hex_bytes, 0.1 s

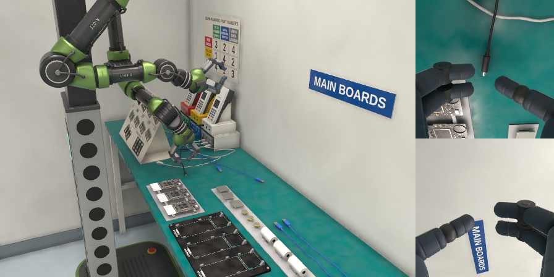R 67 294 1371, 91 -20 36, -18 -98 -7, 21, tips 0 -20 129, 12 18 131, -12 19 131. L -100 697 1447, 0 100 0, 96 0 27, 21, tips 0 19 129, 12 -19 131, -12 -19 131. Base. Camera 1557, 0 38 93, 100 0 0

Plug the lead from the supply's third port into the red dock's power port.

800800800800800800D598008008008008008008008008007FA8098AE800800800D60800800800800800800800800800800800800
